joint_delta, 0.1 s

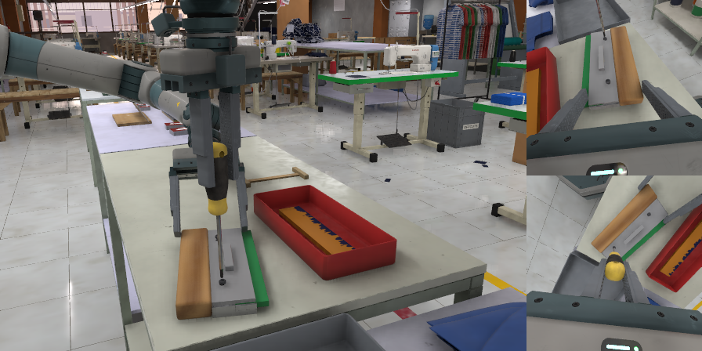R joints 115 64 -108 114 -79 90 113, 521 -382 196, 0 0 -100, 90 44 0, 31. L joints 74 15 -92 91 -77 40 -39, 544 -199 37, -15 -75 -64, -98 20 0, 111. Torso joints 706. Base. Camera 384 -969 389, 31 90 -31, 94 -33 -2

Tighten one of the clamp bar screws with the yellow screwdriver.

R486500520502495506140469 L501500499501498499503496 B500500500
